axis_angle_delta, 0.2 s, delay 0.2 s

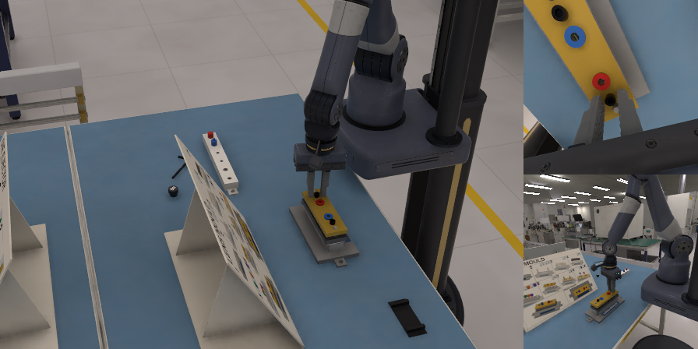R 297 222 886, 1 0 -100, 98 -19 1, 19. Base. Camera 829 1494 1910, -24 -78 -58, -96 29 1

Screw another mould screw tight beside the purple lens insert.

rotation: 0.00 0.00 1.00 50.1
base: 0.0 0.0 0.0
